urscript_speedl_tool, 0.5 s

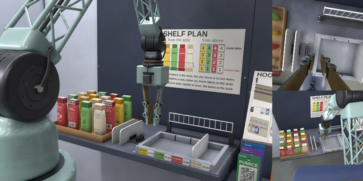R 78 342 1148, 2 100 -1, 86 -2 -52, 24. Base. Camera 453, 0 18 98, 100 -2 0

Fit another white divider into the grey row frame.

speedl(in_tool([0.007, -0.182, 0.001, 0.00, 0.00, 0.00]), a=5)
rq_move(220)
set_base([0.000, 0.000, 0.000])
